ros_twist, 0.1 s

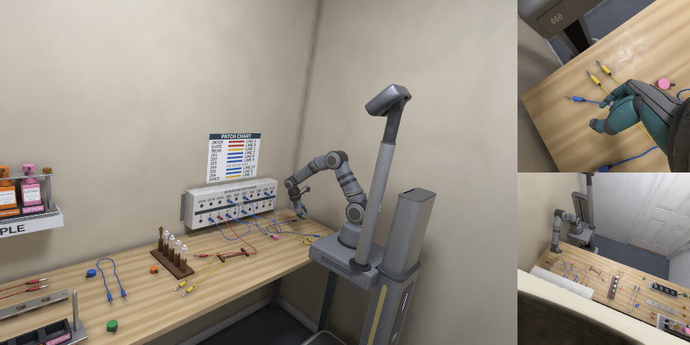R 406 -77 127, -10 -79 -60, -33 60 -73, 15, tips 13 20 104, 13 58 105, 5 37 62. Base. Camera -503 1244 777, 68 -68 -26, -68 -73 11

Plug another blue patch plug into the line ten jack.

twist: {linear: {x: -0.034, y: -0.028, z: -0.066}, angular: {x: 0.64, y: 0.86, z: 0.32}}
gripper: {position: 0.015}
thumb: {thumb_x: 0.000, thumb_y: 0.000, thumb_z: 0.000}
index: {index_x: 0.000, index_y: 0.000, index_z: 0.000}
middle: {middle_x: 0.000, middle_y: 0.000, middle_z: 0.000}
cmd_vel: {linear: {x: 0.000, y: 0.000}, angular: {z: 0.00}}
